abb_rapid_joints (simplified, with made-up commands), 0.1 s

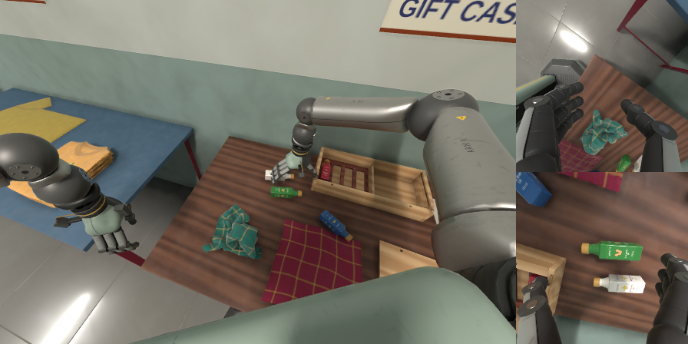R joints 92 39 -111 85 -71 3 55, 573 -265 920, -1 0 -100, 15 99 0, 126, tips 0 -89 137, 23 88 138, 0 87 138, -23 87 138. L joints 123 58 -131 128 -70 6 -26, 410 301 1014, -1 0 -100, 100 -1 -1, 56, tips 0 38 145, 23 -36 146, 0 -36 146, -23 -36 146. Torso joints 811. Base. Head -12 50. Camera 131 -16 1533, 63 -13 -77, -21 -98 0
T_ROB_R: MoveAbsJ [91.8,38.7,-110.6,85.1,-70.7,3.1,55.0], v10, fine, tool0;
T_ROB_R: g_MoveTo 126.1;
T_ROB_R: Set_thumb [0.0,-88.7,136.7];
T_ROB_R: Set_index [23.0,87.6,138.1];
T_ROB_R: Set_middle [0.0,87.4,138.2];
T_ROB_R: Set_ring [-23.0,87.2,138.0];
T_ROB_L: MoveAbsJ [122.9,58.2,-131.2,128.2,-70.4,5.6,-25.8], v10, fine, tool0;
T_ROB_L: g_MoveTo 55.8;
T_ROB_L: Set_thumb [0.0,37.9,145.1];
T_ROB_L: Set_index [23.0,-35.6,146.4];
T_ROB_L: Set_middle [0.0,-35.6,146.4];
T_ROB_L: Set_ring [-23.0,-35.6,146.4];
Set_torso [810.5];
Set_base [0.0,0.0,0.0];
Set_head [-12.1,49.9];

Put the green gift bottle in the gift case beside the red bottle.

T_ROB_R: MoveAbsJ [88.7,37.1,-110.2,85.7,-68.5,0.8,65.3], v300, fine, tool0;
T_ROB_R: Set_thumb [0.0,-89.1,136.5];
T_ROB_R: Set_index [23.0,86.9,137.9];
T_ROB_R: Set_middle [0.0,87.0,137.9];
T_ROB_R: Set_ring [-23.0,87.9,137.6];
T_ROB_L: MoveAbsJ [122.8,58.2,-131.2,128.2,-70.3,5.5,-25.7], v10, fine, tool0;
T_ROB_L: g_MoveTo 55.3;
T_ROB_L: Set_thumb [0.0,38.0,145.2];
T_ROB_L: Set_index [23.0,-35.9,146.5];
T_ROB_L: Set_middle [0.0,-35.9,146.5];
T_ROB_L: Set_ring [-23.0,-35.9,146.5];
Set_base [0.2,0.1,0.0];
